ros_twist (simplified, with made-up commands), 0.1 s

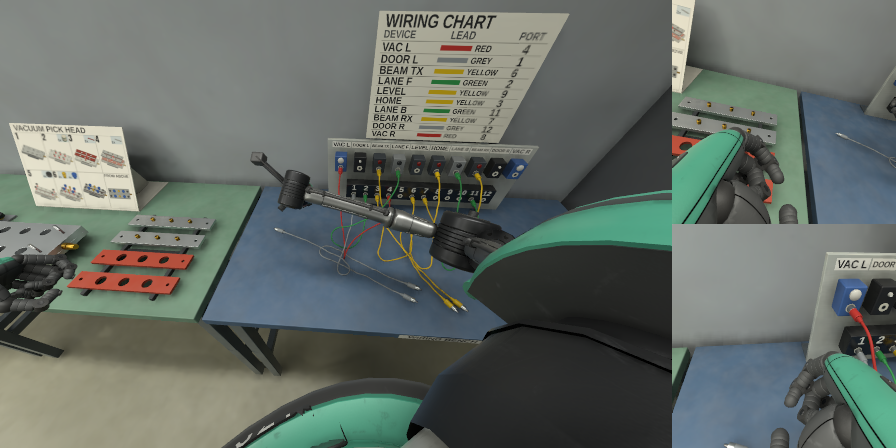R 588 -154 168, 44 31 -84, 56 -83 -1, 11, tips 18 28 106, 17 66 107, 6 44 74, -10 40 66, -22 39 60. L 482 289 224, -22 -73 -65, -97 24 5, 11, tips 18 -28 106, 17 -65 108, 6 -43 74, -10 -40 66, -21 -39 60. Base. Head -28 45. Camera 80 -38 596, 61 -33 -72, -47 -88 1

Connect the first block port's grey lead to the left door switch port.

right_twist: {linear: {x: 0.065, y: 0.009, z: -0.209}, angular: {x: -0.05, y: -0.03, z: 0.13}}
right_gripper: {position: 0.011}
right_thumb: {thumb_x: 0.000, thumb_y: 0.000, thumb_z: 0.000}
right_index: {index_x: 0.000, index_y: 0.000, index_z: 0.000}
right_middle: {middle_x: 0.000, middle_y: 0.000, middle_z: 0.000}
right_ring: {ring_x: 0.000, ring_y: 0.000, ring_z: 0.000}
right_little: {little_x: 0.000, little_y: 0.000, little_z: 0.000}
left_twist: {linear: {x: 0.000, y: 0.000, z: 0.000}, angular: {x: 0.00, y: 0.00, z: 0.00}}
left_gripper: {position: 0.012}
left_thumb: {thumb_x: 0.000, thumb_y: 0.000, thumb_z: 0.000}
left_index: {index_x: 0.000, index_y: 0.000, index_z: 0.000}
left_middle: {middle_x: 0.000, middle_y: 0.000, middle_z: 0.000}
left_ring: {ring_x: 0.000, ring_y: 0.000, ring_z: 0.000}
left_little: {little_x: 0.000, little_y: 0.000, little_z: 0.000}
cmd_vel: {linear: {x: 0.000, y: 0.000}, angular: {z: 0.00}}
head: {pan: 0.00, tilt: 0.00}
